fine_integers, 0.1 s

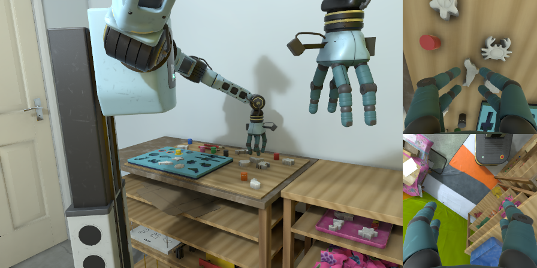R 412 -292 361, 0 0 -100, 0 100 0, 112, tips 19 -66 131, 19 66 131, -19 66 131, -19 -66 131. L 442 503 63, 0 0 -100, -59 -81 0, 31, tips 19 24 131, 19 -24 131, -19 -24 131, -19 24 131. Base. Camera 153 -816 452, 3 97 -22, 100 -4 -4
41221,-29194,36108,2,-31415,14,11170,1860,-6587,13115,1857,6572,13120,-1857,6573,13120,-1857,-6572,13121,44232,50251,6265,-29864,9650,0,3122,1876,2375,13138,1857,-2367,13115,-1857,-2364,13094,-1857,2369,13112,0,0,0

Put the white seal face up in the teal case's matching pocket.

41216,-29198,36112,6,-31420,25,11170,1860,-6583,13117,1857,6567,13123,-1857,6567,13123,-1857,-6567,13123,44242,50285,5966,-29865,9645,5,3157,1875,2423,13169,1857,-2366,13132,-1857,-2344,13111,-1857,2351,13129,-14,-17,0
